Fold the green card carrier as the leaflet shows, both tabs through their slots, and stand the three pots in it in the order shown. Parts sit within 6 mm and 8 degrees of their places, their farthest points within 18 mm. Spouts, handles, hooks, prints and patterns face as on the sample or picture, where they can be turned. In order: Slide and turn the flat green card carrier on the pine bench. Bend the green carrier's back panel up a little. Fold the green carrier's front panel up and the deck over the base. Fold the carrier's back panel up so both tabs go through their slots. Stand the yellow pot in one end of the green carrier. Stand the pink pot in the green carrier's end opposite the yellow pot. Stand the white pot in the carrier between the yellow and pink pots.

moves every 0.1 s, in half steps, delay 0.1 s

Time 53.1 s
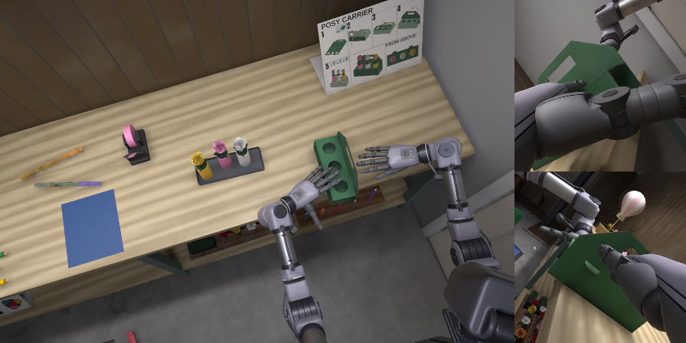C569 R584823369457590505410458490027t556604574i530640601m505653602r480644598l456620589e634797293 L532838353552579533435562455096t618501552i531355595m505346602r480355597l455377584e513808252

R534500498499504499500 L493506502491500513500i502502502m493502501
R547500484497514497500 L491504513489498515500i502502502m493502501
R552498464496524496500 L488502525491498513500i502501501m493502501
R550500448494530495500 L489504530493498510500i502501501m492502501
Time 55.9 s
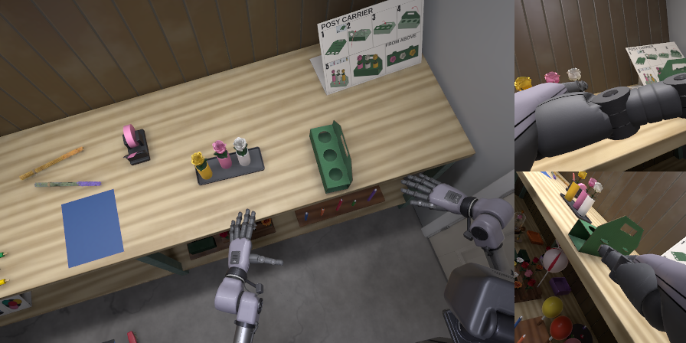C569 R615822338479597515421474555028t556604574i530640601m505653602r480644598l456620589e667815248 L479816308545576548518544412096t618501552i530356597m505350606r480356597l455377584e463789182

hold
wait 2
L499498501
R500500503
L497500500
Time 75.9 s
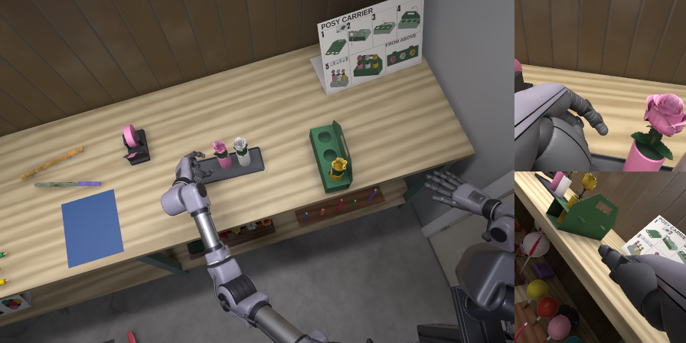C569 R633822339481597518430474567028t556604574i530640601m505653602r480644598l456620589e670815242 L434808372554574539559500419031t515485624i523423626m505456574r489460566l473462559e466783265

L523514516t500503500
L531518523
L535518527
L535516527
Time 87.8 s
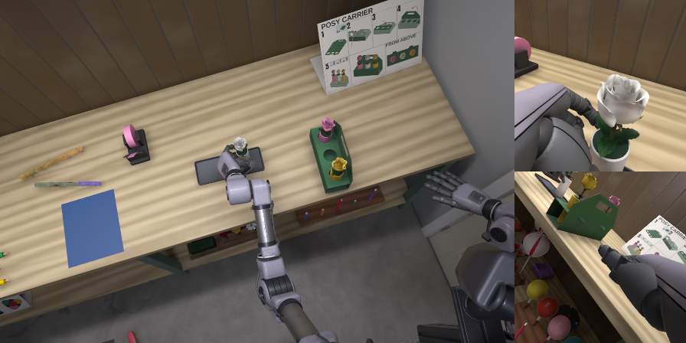C569 R633822339481597518430474567028t556604574i530640601m505653602r480644598l456620589e670815242 L463814383537574556583500445036t515489624i524419626m505456574r489460566l473462559e493802268

Lt500495500i500505500
hold
Li500505500
Lt500496500i499506500
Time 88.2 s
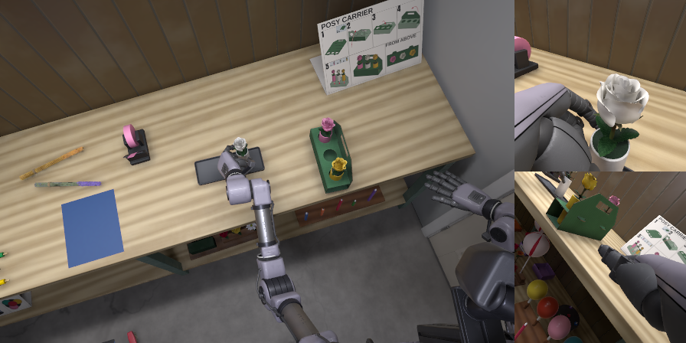C569 R633822339481597518430474567028t556604574i530640601m505653602r480644598l456620589e670815242 L463814383537574556583500445030t515485624i523423626m505456574r489460566l473462559e493802268

hold
Lt500496500i499506500
Lt500499500i500502500
Lt500494499i499507498m500500499r500500499l500500499
Lt501488498i499512497m500500497r500500497l500500497
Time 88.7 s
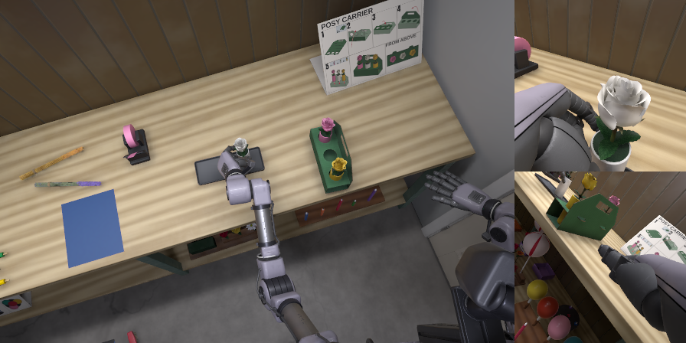C569 R633822339481597518430474567028t556604574i530640601m505653602r480644598l456620589e670815242 L463814383537574556583500445026t515483625i523428626m505456574r489460566l473462559e493802268

L500498500t501485497i499514496
L500482500m500500497r500500497
L503464500t502485497i499515496m500500497r500500497l500500498
L518448501500506500500m500500497l500500498
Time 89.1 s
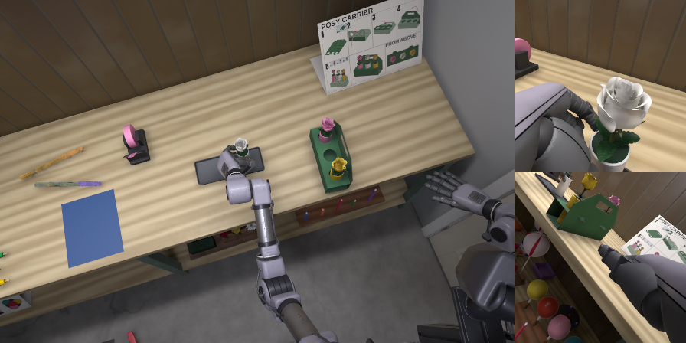C569 R633822339481597518430474567028t556604574i530640601m505653602r480644598l456620589e670815242 L464811383537574556583500445023t513481624i523429625m505456571r489460563l473462556e493802268

L541446500500516500500m500500497r500500497l500500498
L571460497500526500500m500500497r500500497l500499498
L596474496500534500500
L602482495500536500500m500500497r500499497l500499498
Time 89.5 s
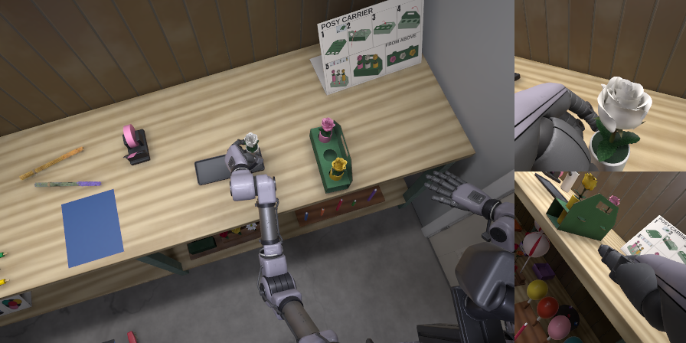C569 R633822339481597518430474567028t556604574i530640601m505653602r480644598l456620589e670815242 L475802382544574550575500433023t513481624i523429625m505456567r489460559l473462554e494801270

L606482497500538500500
L602482498499538499500t504485498m500500497l500499498
L600480497499536499500m500499498r500499499
L603482497500536500500
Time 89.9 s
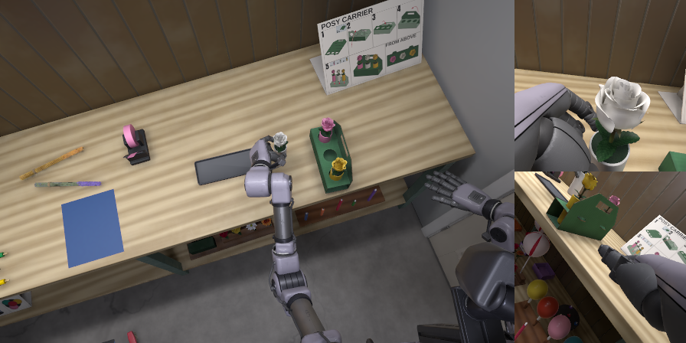C569 R633822339482597518430474567028t556604574i530640601m505653602r480644598l456620589e670815242 L499798381557574536553500415023t514481624i523429625m505456564r488459557l472461552e502803273

L605484495500538500500
L602484498499534499500
L596486501499530499500
L589496506500522500500
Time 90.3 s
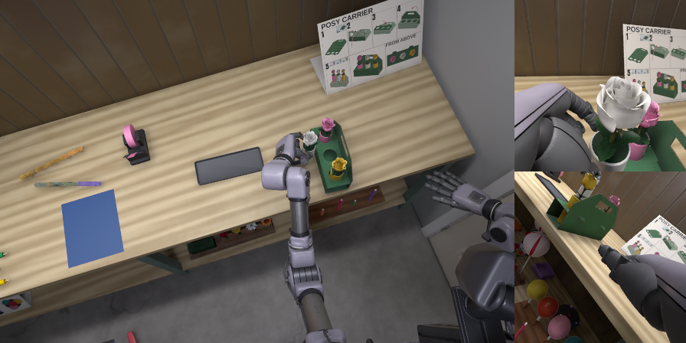C569 R633822339482597518430474567028t556604574i530640601m505653602r480644598l456620589e670815242 L522795380564575520530500404024t515481624i523429625m505455563r488458556l472460551e513802278

L575506509500510500500
L558508510
L543506509501502499500
L523504507
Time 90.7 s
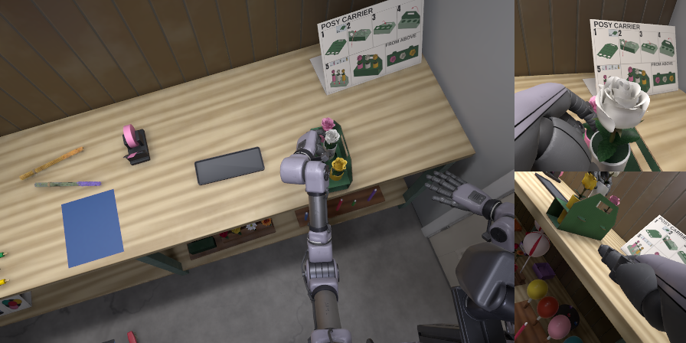C569 R633822339482597518430474567028t556604574i530640601m505653602r480644598l456620589e670815242 L537796381565574515522500403024t515481624i523429625m505455563r488458556l472460551e526800281

L506502503500500500500
hold
hold
L500510503499500499500
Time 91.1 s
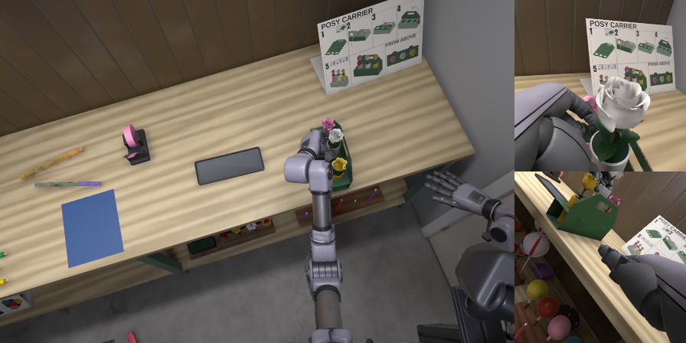C569 R633822339481597518430474567028t556604574i530640601m505653602r480644598l456620589e670815242 L539796382565574515522500402024t515481624i523429625m505455563r488458556l472460551e529800281

L499520504497500497500
L499528501
L499530501
L500538500
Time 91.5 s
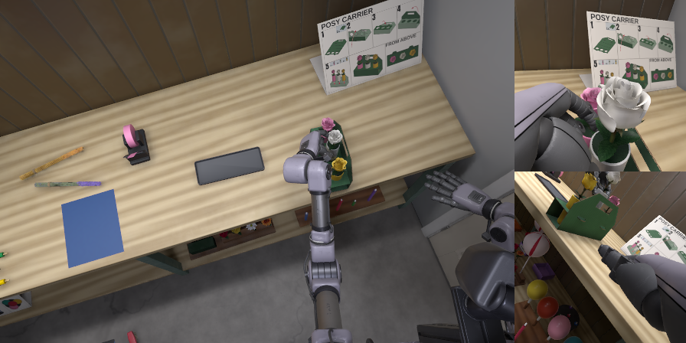C569 R633822339481597518430474567028t556604574i530640601m505653602r480644598l456620589e670815242 L539801382566574514522498402024t515481624i523429625m505455563r488458556l472460551e528801280

L500546500
L500548500
L500542500
L500534500
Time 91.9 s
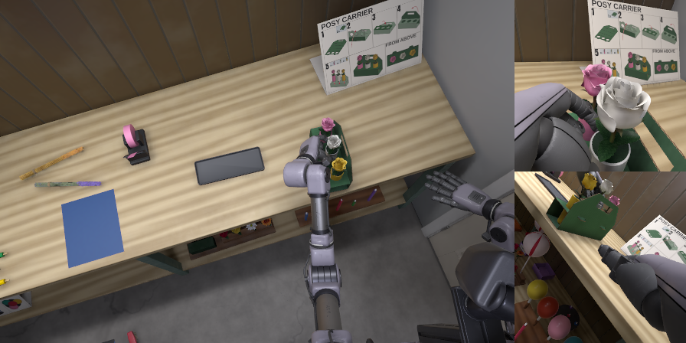C569 R633822339481597518430474567028t556604574i530640601m505653602r480644598l456620589e670815242 L539810382566574514522498402024t515481624i523429625m505455563r488458556l472460551e528803277

L500520500
L500510500
hold
hold
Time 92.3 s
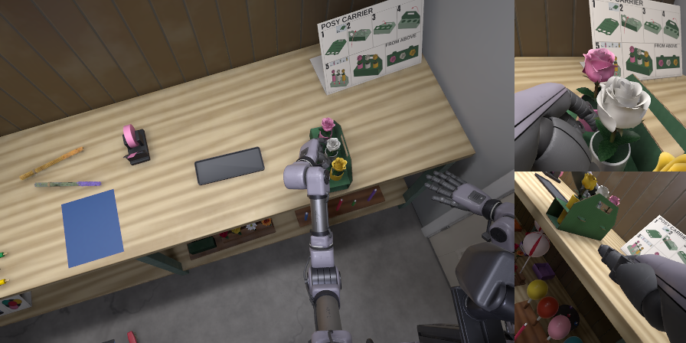C569 R633822339481597518430474567028t556604574i530640601m505653602r480644598l456620589e670815242 L539814382566574514522499402024t515481624i523429625m505455563r488458556l472460551e528804276

L500500500t502488498i499511498r500499500
Lt501496499i500504499
Lt500501500i500499500r500501500
Lr500501500
Lt500501500i500499500
Lt500501500
Lt500503500i500497500
Lt500504500i500496500
Lt500503500i500497500
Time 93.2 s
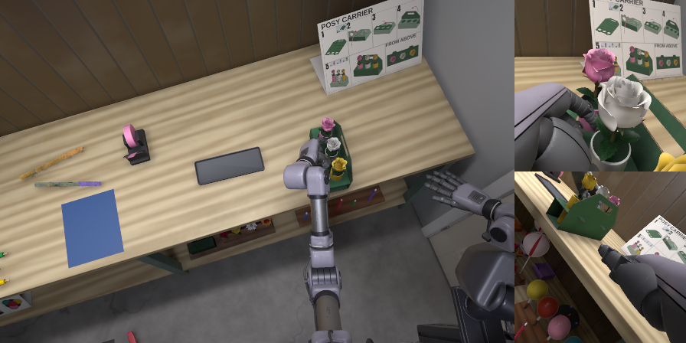C569 R633822339481597518430474567028t556604574i530640601m505653602r480644598l456620589e670815242 L539814382566574514522499402029t515485624i523426626m505455563r488458556l472460551e528804276

Lt501500500i500498500m500501505r500501504l500501504
L497500500t500499500m500502507r500501505
L489494498t500498500i500499500m500502508r500500507l500501505
L474486495t500499500m500500506r500501506l500501504
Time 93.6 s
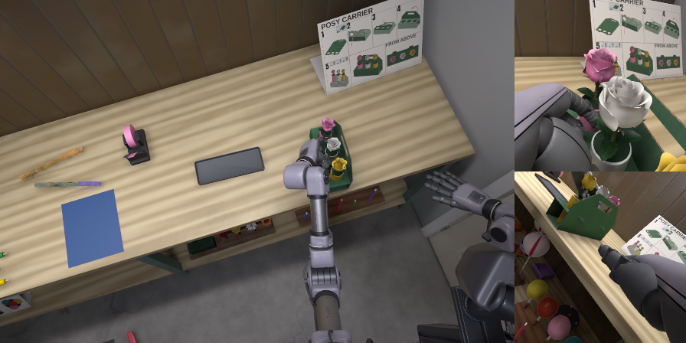C569 R633822339481597518430474567028t556604574i530640601m505653602r480644598l456620589e670815242 L539814382566574514522498402031t515486624i523423626m505457568r489459560l473461555e528804276

L456476492m500499504r500501505l500501504
L441470487m500499503
L433462479
L432458473
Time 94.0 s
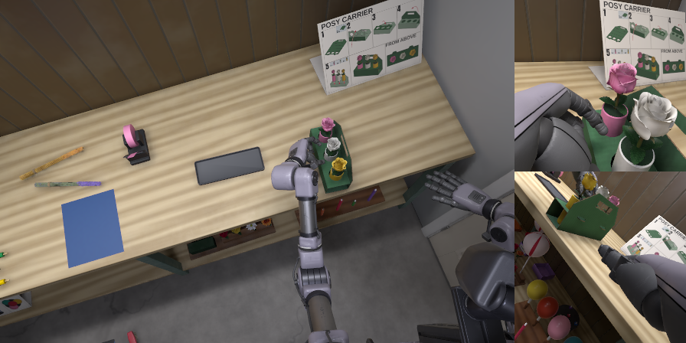C569 R633822339481597518431474567028t556604574i530640601m505653602r480644598l456620589e670815242 L528809380566574514522499402031t515485624i523423626m505456574r489460566l473462559e520804276

L433456469
L442458469
L454466474
L470478483
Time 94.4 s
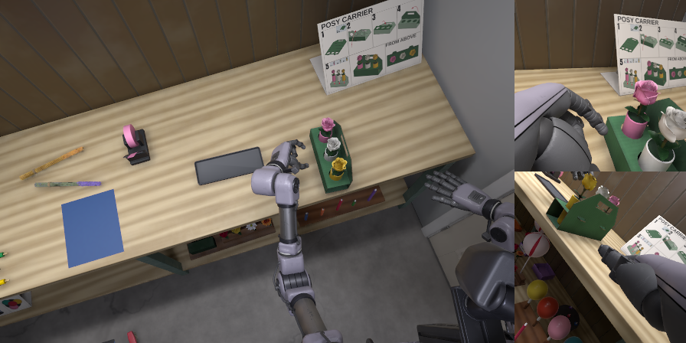C569 R633822339481597518431474567028t556604574i530640601m505653602r480644598l456620589e670815242 L515799373566574514522499403031t515485624i523423626m505456574r489460566l473462559e506804273

L485490492
L497498497
hold
hold
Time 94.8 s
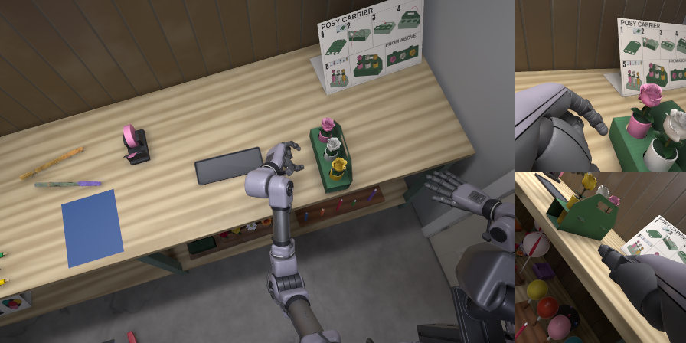C569 R633822339481597518430474567028t556604574i530640601m505653602r480644598l456620589e670815242 L512797372566574514522499402031t515485624i523423626m505456574r489460566l473462559e500803271

hold
hold
hold
hold
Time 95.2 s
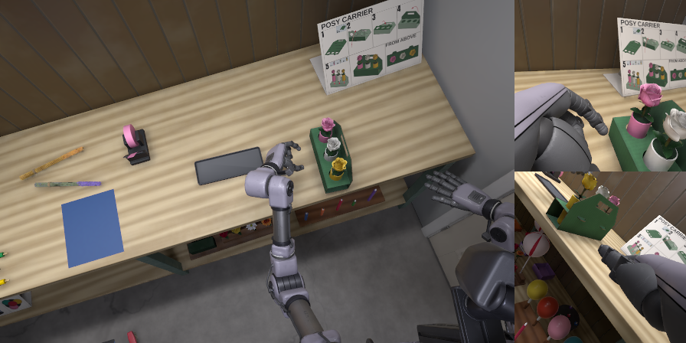C569 R633822339481597518430474567028t556604574i530640601m505653602r480644598l456620589e670815242 L512798372566574514522499402031t515485624i523423626m505456574r489460566l473462559e500803271

hold
hold
hold
hold
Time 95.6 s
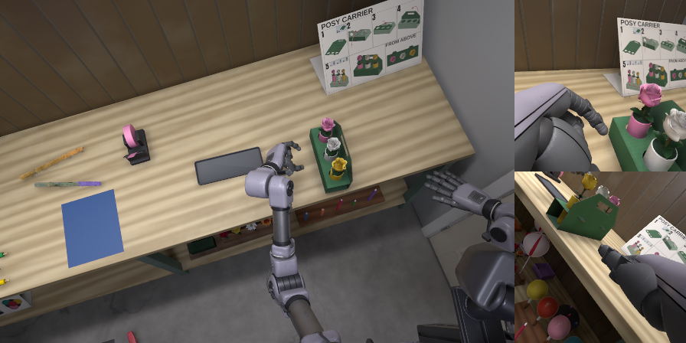C569 R633822339481597518430474567028t556604574i530640601m505653602r480644598l456620589e670815242 L512798372566574514522499402031t515485624i523423626m505456574r489460566l473462559e500803271

done
